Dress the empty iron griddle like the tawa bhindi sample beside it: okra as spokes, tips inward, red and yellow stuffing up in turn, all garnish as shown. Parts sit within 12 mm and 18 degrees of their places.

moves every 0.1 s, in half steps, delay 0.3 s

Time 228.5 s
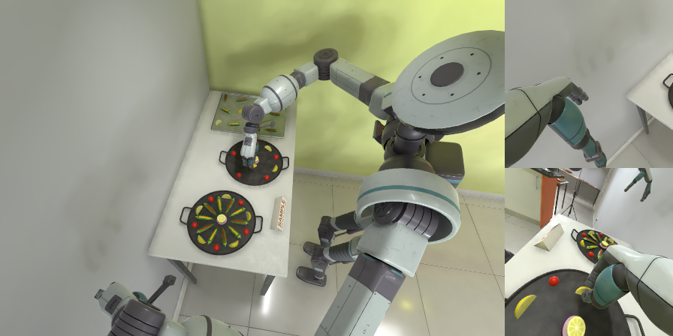C555 R506746430511599495465499406000t521543653i525570655m509555584e594666524 L422692275500600500592500461119t521513652i530370654m506370654e539690228

hold
hold
hold
R500512500
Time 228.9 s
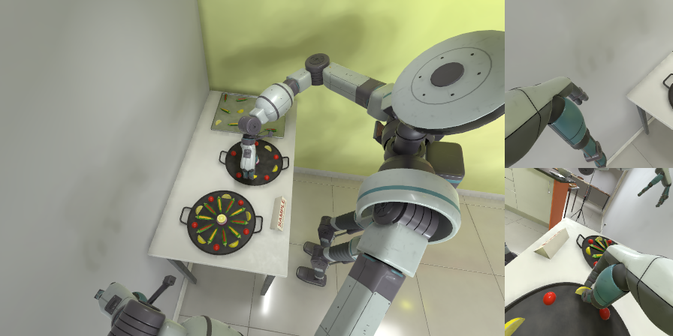C555 R506750418512599496474499404000t522543653i525570655m509555584e586669518 L422692275500600500592500461119t521513652i530370654m506370654e539690228

R500524500
R502532501
R501530503
R500526500e497508497
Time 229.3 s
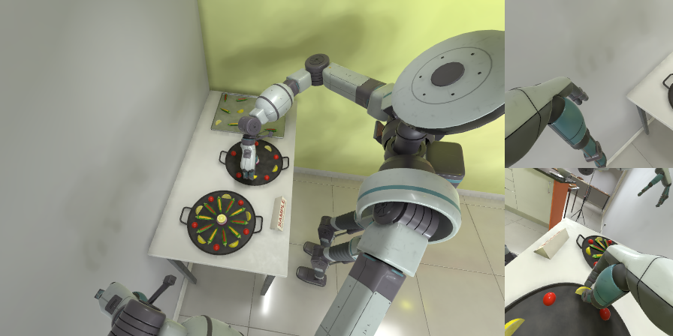C555 R506750418511599495473499404000t521543653i525570655m509555584e586670518 L422692275500600500592500461119t521513652i530370654m506370654e539690228

R500522500
R498514499
R500512500
hold
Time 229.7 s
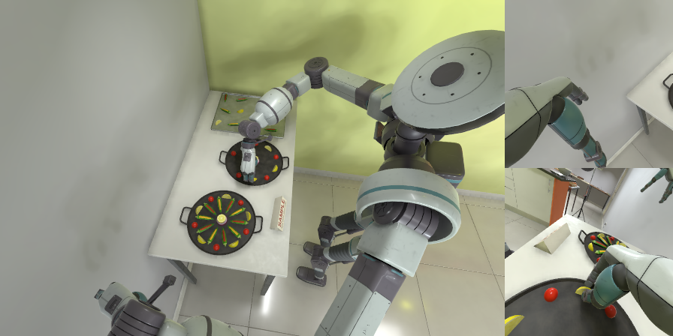C555 R507757418512599495473499404000t522543653i525570655m509555584e586673517 L422692275500600500592500461119t521513652i530370654m506370654e539690228

hold
hold
hold
Rt502504499
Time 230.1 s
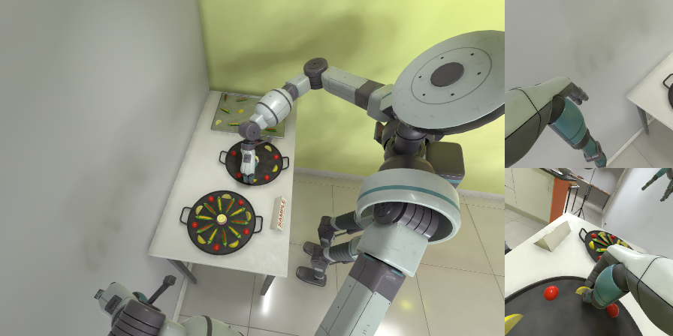C555 R507759418512599495473499404000t522543653i525570655m509555584e585674517 L422692275500600500592500461119t521513652i530370654m506370654e539690228

R500500500
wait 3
Rt501503499i500497499
Rt500501500i500499500
Rt500499500i500501500
hold
Rt500499500i500501500
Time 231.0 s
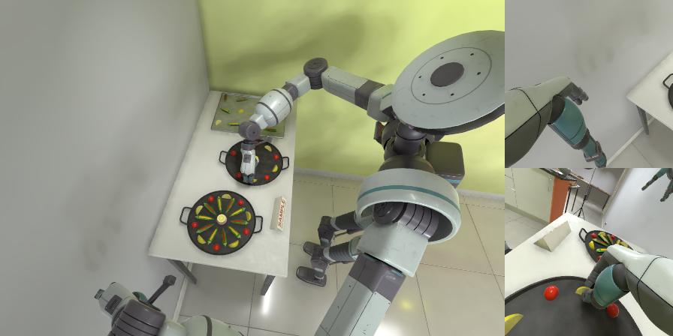C555 R507758418512599495473499404000t522543653i524570655m509555584e585674517 L422692275500600500592500461119t521513652i530370654m506370654e539690228

Rt500499500i500501500
Rt500495500i499505500
Rt500494500i499507499m500499504
Ri499505500m500499506
Rt500497500i500502500m500500506
R500496500m500500503
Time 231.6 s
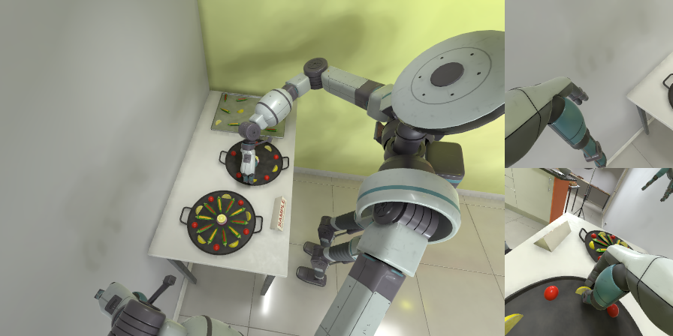C555 R507758418512599495473499404004t522540653i524573656m509555584e585674517 L422692275500600500592500461119t521513652i530370654m506370654e539690228

R500482500m500500503
R498462506t500502500
R491444520500506500500t500503500
R483442541500514500500t500504500e523464520
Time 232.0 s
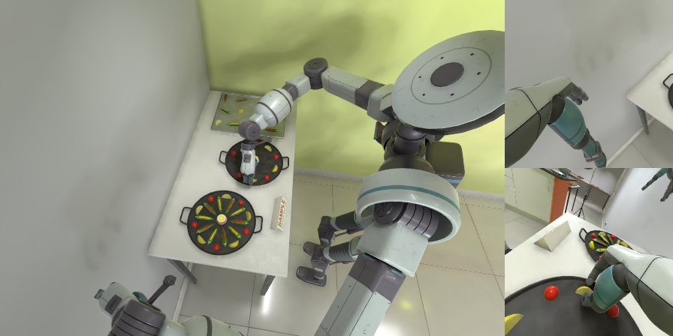C555 R507758418512599495473499404010t522535653i524577655m509554591e585674517 L422692275500600500592500461119t521513652i530370654m506370654e539690228

R475458565500526500500e534468524
R468476580500534500500e540476526
R469494582498538499500e543486522
R469498576500538500500
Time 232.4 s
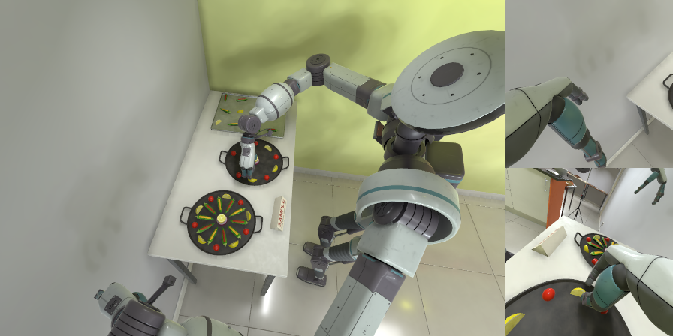C555 R505748422511599495469499405007t522538653i524577655m509554593e588669520 L422692275500600500592500461119t521513652i530370654m506370654e539690228

R471500569500538500500
R475502563500538500500
R476502560502538501500
R474498559501538503500
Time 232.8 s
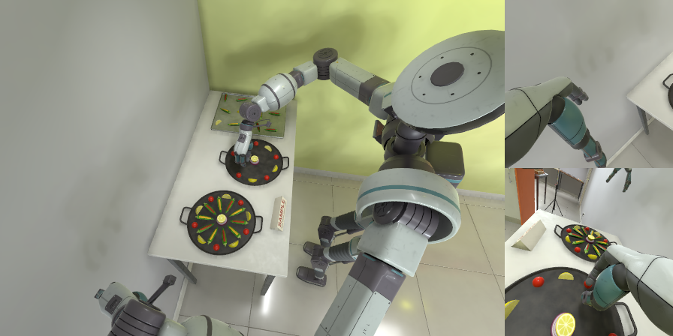C555 R498745438510599492446498416006t522539653i524577655m509554593e596665525 L422692275500600500592500461119t521513652i530370654m506370654e539690228

R477500558499538502500e522482511
R477500558500538500500
R478500554502538501500
R479500552502538501500
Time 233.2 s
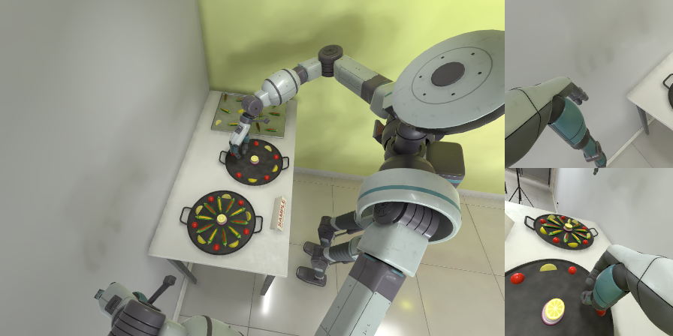C555 R492745450507599490425499434006t522539653i524577655m509554593e602663527 L422692275500600500592500461119t521513652i530370654m506370654e539690228

R479500552502538501500
R478500554502538501500
R479500552502538501500e510492503
R479500552500538500500e508494502
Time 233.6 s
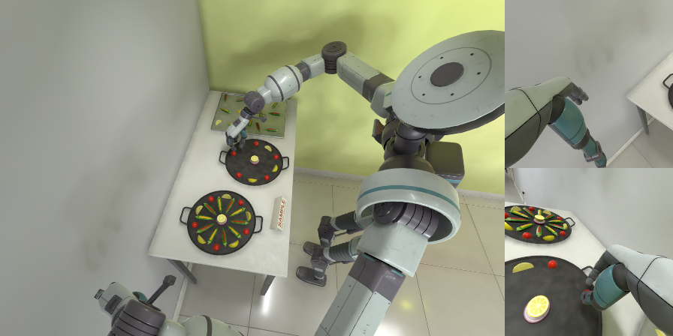C555 R487746462504599488410499457006t522539653i524577655m509554593e606660529 L422692275500600500592500461119t521513652i530370654m506370654e539690228

R479500552499538502500e506500502
R481502553502538501500
R479500552502538501500
R476498553502538501500
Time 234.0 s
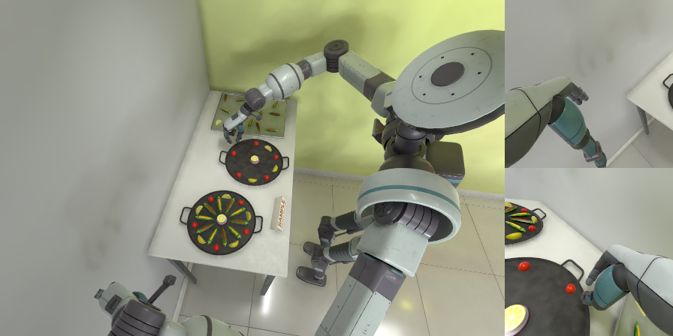C555 R482745473501599487401499483006t522539653i524577655m509554593e607658530 L422692275500600500592500461119t521513652i530370654m506370654e539690228

R478502554502538501500
R478500554502538501500
R478500556502538501500e489506496
R477502558502538501500e485504495
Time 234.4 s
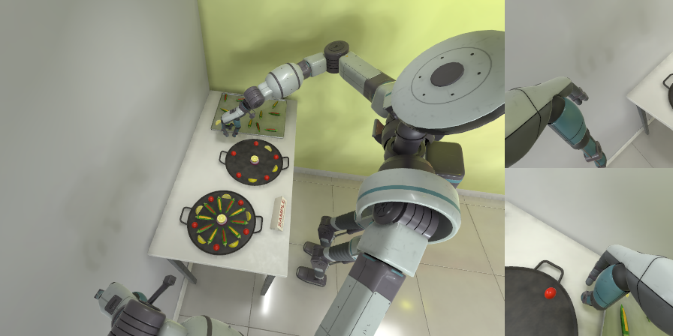C555 R478745484497599487401499510006t522539653i524577655m509554593e608660530 L422692275500600500592500461119t521513652i530370654m506370654e539690228

R474500559502538501500
R473500563500538500500
R472500567501538498500
R470502572503538499500
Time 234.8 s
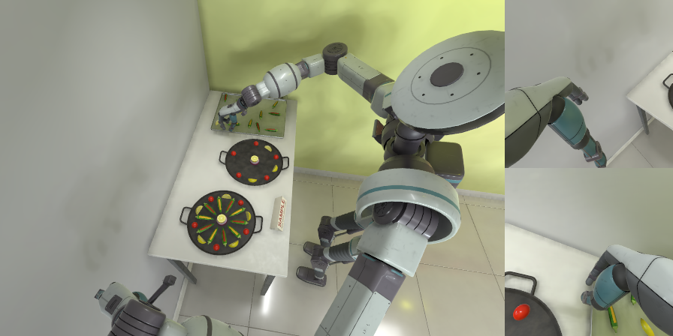C555 R473745496494599489407498537006t522539653i524577655m509554593e606661529 L422692275500600500592500461119t521513652i530370654m506370654e539690228

R468502574502536501500e464504486
R468506572502532501500e466502487
R474514559502524501500
R483520541503516499500
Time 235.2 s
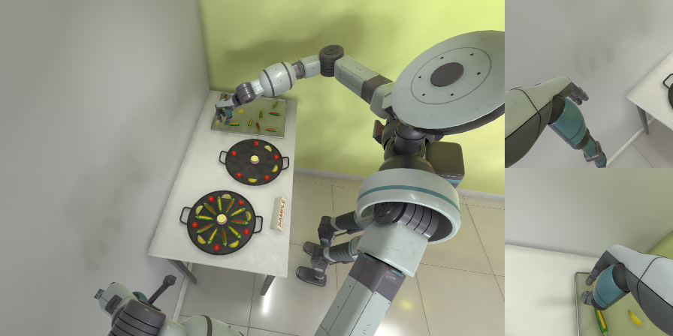C555 R466745510492599491421499561006t522539653i524577655m509554593e601663527 L422692275500600500592500461119t521513652i530370654m506370654e539690228

R491514520
hold
hold
hold
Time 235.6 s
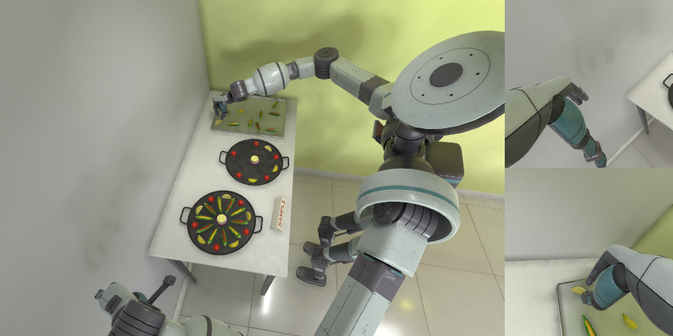C555 R461748522490599493433499574006t522540653i524577655m509554593e596665525 L422692275500600500592500461119t521513652i530370654m506370654e538690228

R494508498500498500500t499498500i499502500
R488516498499496502500
R486524498500494500500t500498500
R490526499500496500500
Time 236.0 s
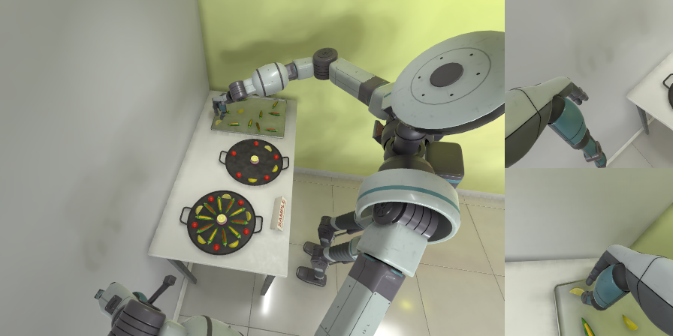C555 R461748523490599494433498575006t522540653i524577655m509554593e595665524 L422692275500600500592500461119t521513652i530370654m506370654e538690228

R492524498
R498520499
R500514500
R502510501
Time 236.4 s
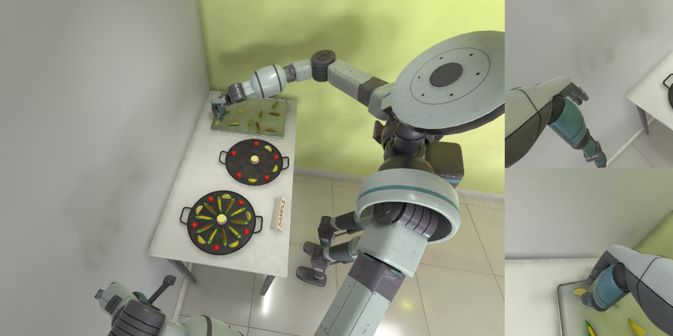C555 R458753522490599493431499573009t521537653i523579655m509554593e593667523 L422692275500600500592500461119t521513652i530370654m506370654e538690228

R505506497
R508502494
R509500490
R509498492e507492504
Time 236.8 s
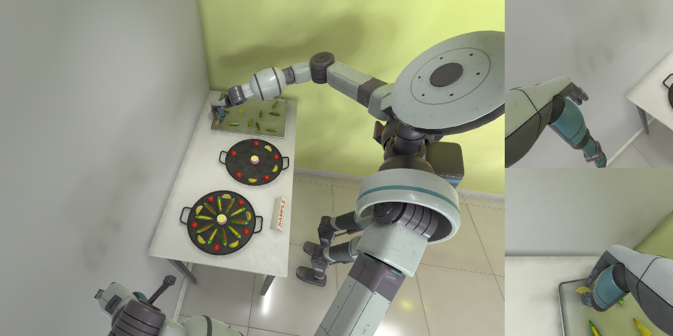C555 R458756522490599493431498573009t521537653i523579655m509554593e592669522 L422692275500600500592500461119t521513652i530370654m506370654e538690228

R506500494
hold
R495502503
R489502509
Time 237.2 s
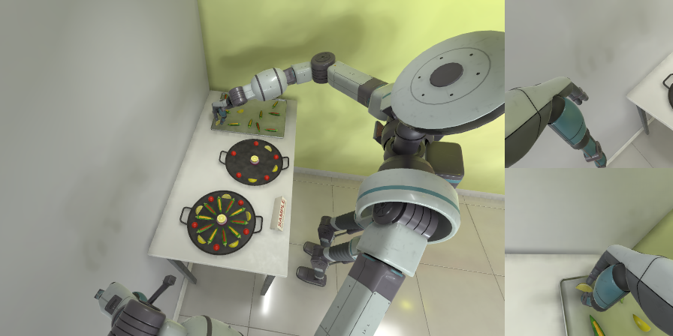C555 R460756521490599493431498573009t521537653i523579655m509554593e594669523 L422692275500600500592500461119t521513652i530370654m506370654e538690228

R489506509
R494512506
R499512504
R499510502
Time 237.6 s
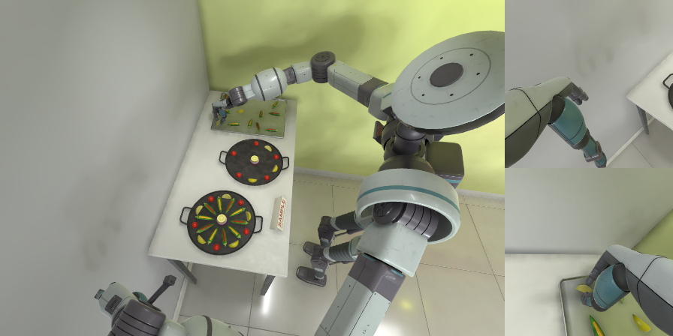C555 R459756521490599493431498573009t521537653i523579655m509554593e593669523 L422692275500600500592500461119t521513652i530370654m506370654e538690228

R500506500
R500504500
R500504500
hold
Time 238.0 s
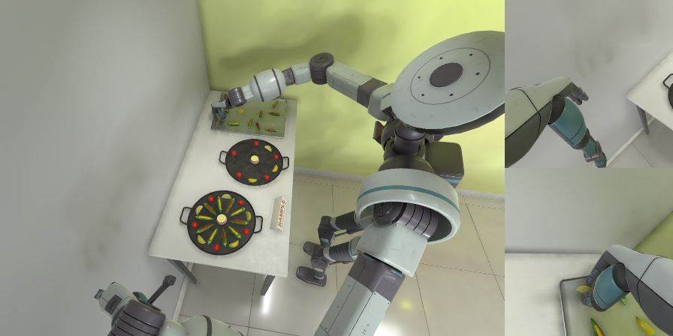C555 R458758522490599493431498573009t521537653i523579655m509554593e592670522 L422692275500600500592500461119t521513652i530370654m506370654e538690228

hold
Rt500504500i501495500
Rt500505500i501493500
Rt500506500i501493500
Rt500505500i501493500
Rt500505500i501493500
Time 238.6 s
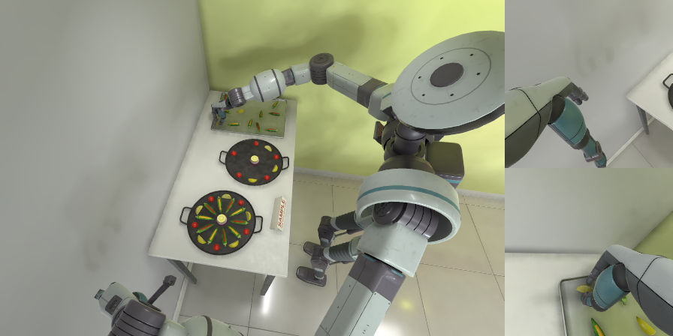C555 R458759522490599493431499573008t521538653i523578655m509554593e592670522 L422692275500600500592500461119t521513652i530370654m506370654e538690228

Rt500502499i500497499
Rt501505498i501495497m500500498
Ri501496498m500499496
R500496500t501506499i501495499
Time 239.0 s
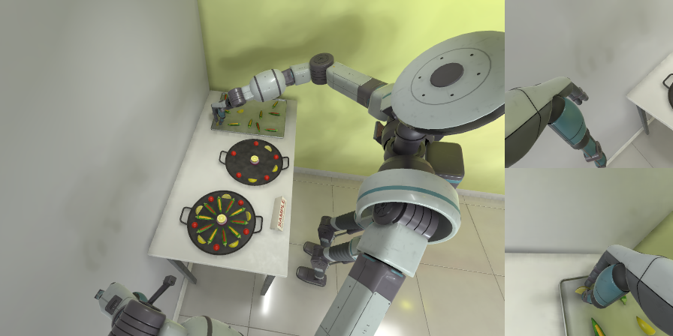C555 R458759522490599493431499573000t521542654i524571656m509554593e592670522 L422692275500600500592500461119t521513652i530370654m506370654e538690228

R499484502m500500496
R501464496500498500500
R504444487500496500500t500506498m500500497e511470510
R510440461500492500500m500501497e515466511
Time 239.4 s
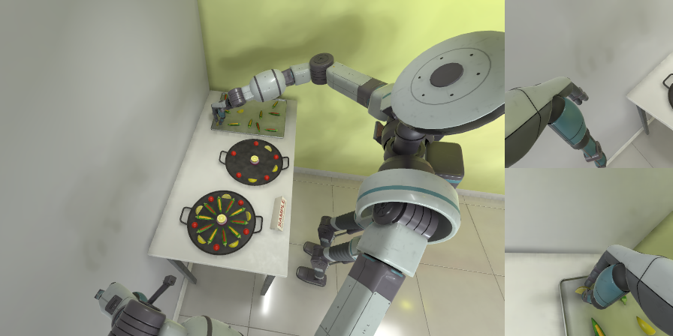C555 R458759522490599493431499573000t521542653i525570655m509553589e592670522 L422692275500600500592500461119t521513652i530370654m506370654e538690228

R518452430500486500500e519474513
R526474407500476500500e522486511
R529490398500470500500e520494511
R525494397498466499500e516494507
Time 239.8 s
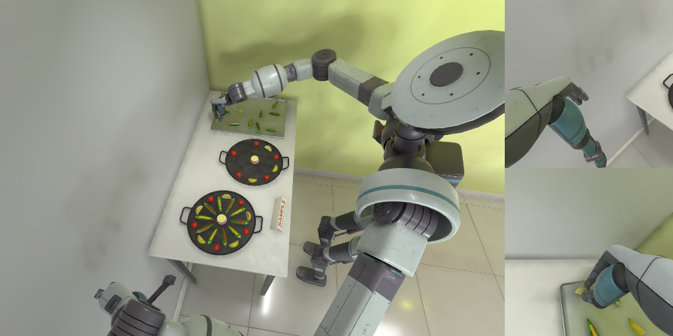C555 R459749519490599493429498571000t521543653i525570656m509554585e594665524 L422692275500600500592500461119t521513652i530370654m506370654e538690228

R527502397499464497500e511498506
R526500401498462499500e510496503
R526502401498462499500e506498502
R525500403498462499500t502505499e502498501
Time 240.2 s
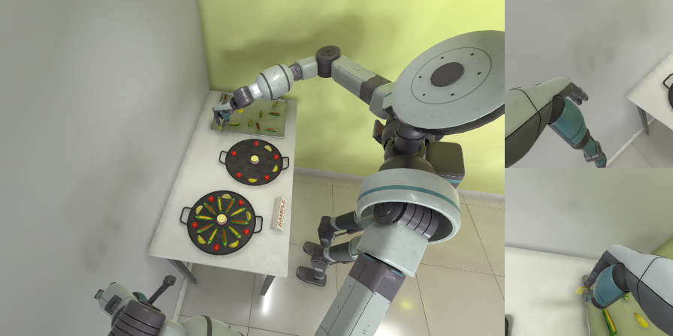C555 R465745498492599492417498556000t521543653i525570656m509555584e598663526 L422692275500600500592500461119t521513652i530370654m506370654e539690228

R526502401498462499500e496498499
R524498401498464499500e492496498
R525498397498464499500e487496496
R527504397498466499500e483500494
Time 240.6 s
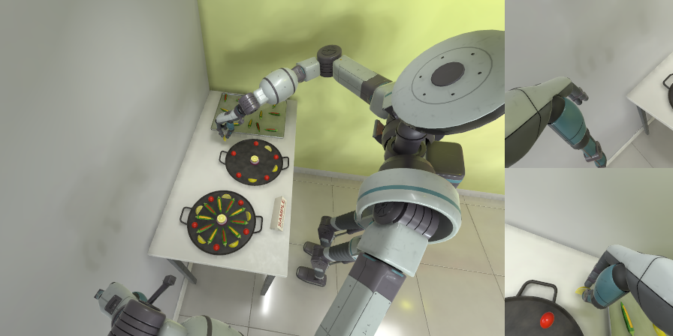C555 R471745478495599490405498532000t521543653i525570656m509555584e600663526 L422692275500600500592500461119t521513652i530370654m506370654e539690228

R527506404498472499500e480504491
R522512419498480499500e480510489
R516524438498486499500
R510526463
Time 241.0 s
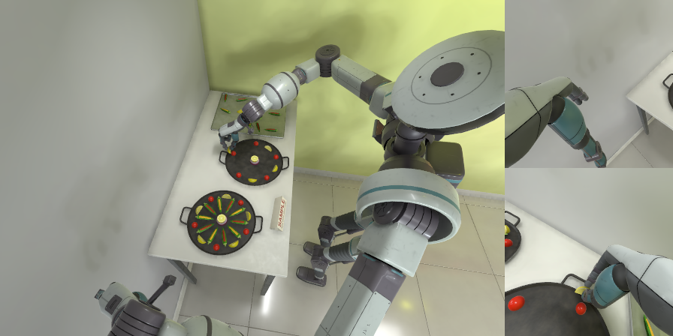C555 R477745457497599489400498507000t521543653i525570656m509555584e597662526 L422692275500600500592500461119t521513652i530370654m506370654e539690228

R504514487
R501502498
hold
hold
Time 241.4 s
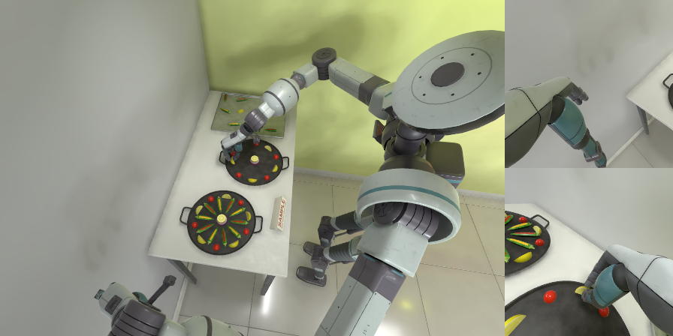C555 R481749444499599488400498496000t522543653i525570656m509555584e594665523 L422692275500600500592500461119t521513652i530370654m506370654e539690228

R496510501
R491520501
R491530501
R496530501
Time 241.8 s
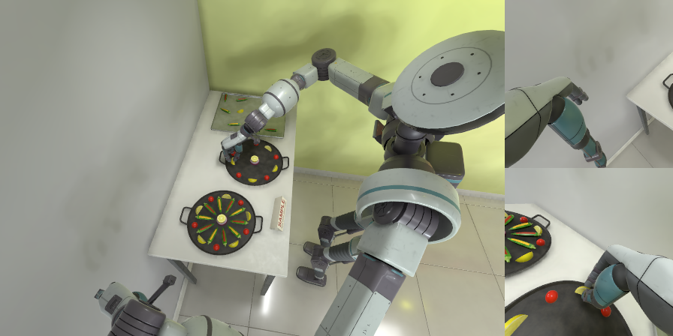C555 R481750444499599488400498496000t522543653i525570656m509555584e594665523 L422692275500600500592500461119t521513652i530370654m506370654e539690228

R497528501
R500524500
R500516500
R500512500e496498499
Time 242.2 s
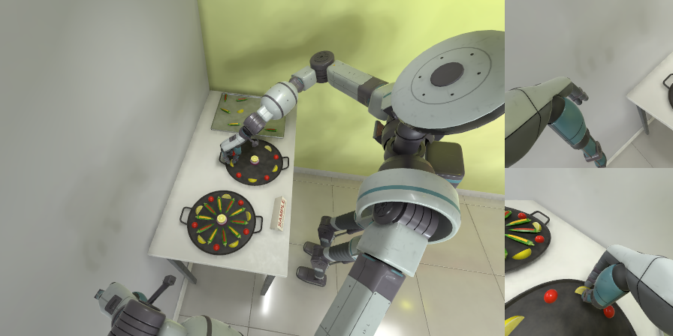C555 R480755444499599488400499496000t522543653i525570656m509555584e593668522 L422692275500600500592500461119t521513652i530370654m506370654e539690228

Re496494499
hold
hold
hold
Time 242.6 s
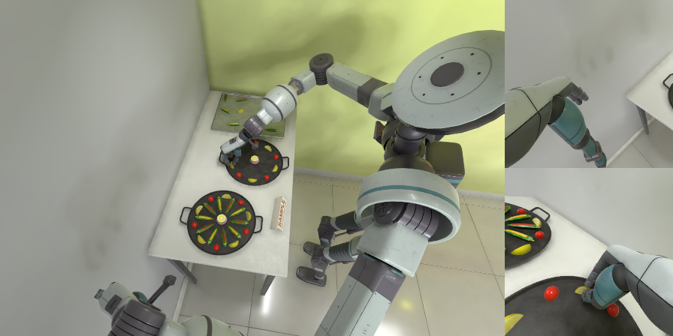C555 R480759444499599487400498496000t522543653i525570656m509555584e592670522 L422692275500600500592500461119t521513652i530370654m506370654e539690228

Rt500502500i500497499
Rt500499500i500499500
Ri500501500
Rt500499500
Rt500499500i500501500
Rt500498500i500501500
Rt500494500i499506499
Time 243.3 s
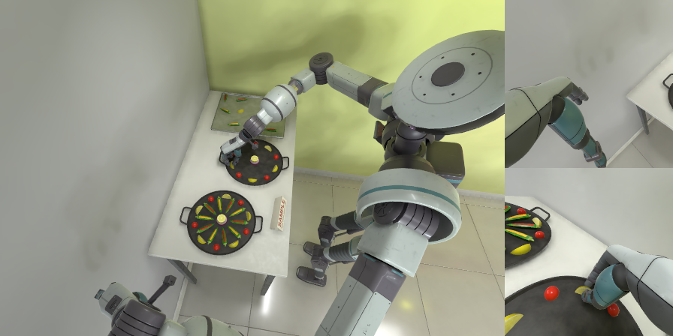C555 R479759444499599488400498496000t521542653i524571656m509555584e592670522 L422692275500600500592500461119t521513652i530370654m506370654e539690228

Rt500493500i499508499m500500504
Rt500493500i499507499m500500503
Rt500494500i499502500m500500503
R500492500t500499500i500499500m500500506
R500476500t500503500m500500505
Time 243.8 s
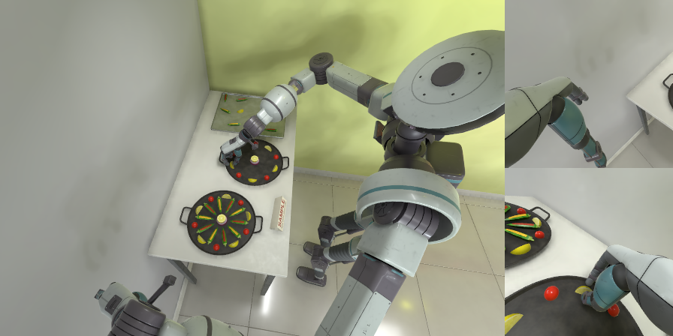C555 R479759444499599488400498496008t521538653i524578655m509555587e592670522 L422692275500600500592500461119t521513652i530370654m506370654e539690228

R501454511t500506500i500497499m500499500
R506440527500504500500i500498499m500500496
R512444554500512500500t500500501i500500501m500500501
R515462585500522500500t500499500i500500501e549474524
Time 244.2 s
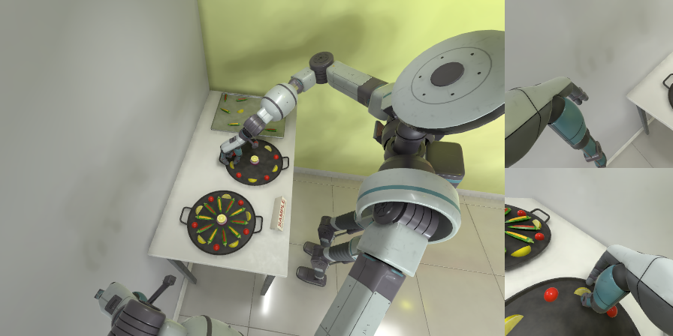C555 R479755444499599488400498496008t521537653i524577655m509555592e592669522 L422692275500600500592500461119t521513652i530370654m506370654e539690228

R518482605501530498500t500502499i500497499m500500499e557482525
R519494609501534498500t500499500i500501500m500500501e558492523
R518500605500538500500t500499500i500502500e553500519
R518502600500538500500e546502515
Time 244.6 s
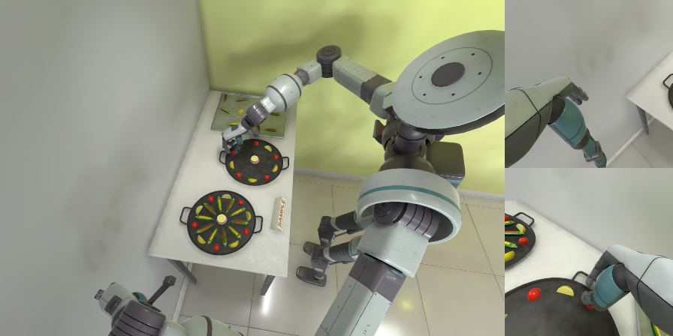C555 R482746457497599488400498507005t521540653i524576655m509554592e599663526 L422692275500600500592500461119t521513652i530370654m506370654e539690228

R516498593502538501500e539500510
R515498591502540501500e534500507
R516502587500540500500e527502507
R516502587501538498500e523502506
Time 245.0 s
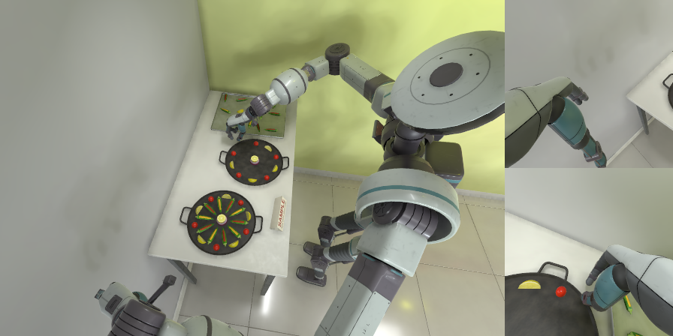C555 R485745479494599488406499533006t521539653i524577655m509554593e611662531 L422692275500600500592500461119t521513652i530370654m506370654e539691228

R516502587503538499500e520502504
R513496588502538501500e518498504
R516502587500538500500e514500502
R516502592501540498500e512500502
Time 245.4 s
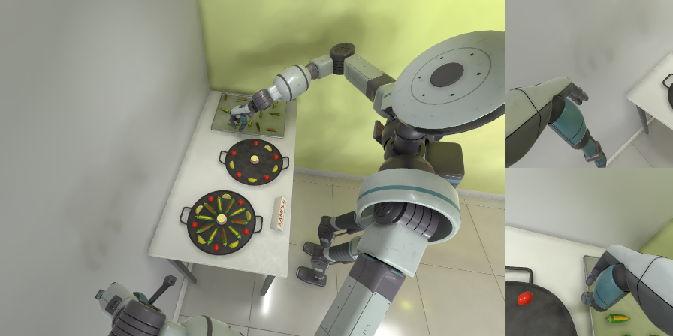C555 R488746497492599490419499558006t521539653i524577655m509554593e617663532 L422692275500600500592500461119t521513652i530370654m506370654e539691228

R517498596503540499500e510498501
R519504603503538499500e510498503
R518504605502536501500e508500502
R517500602502532501500e508498502
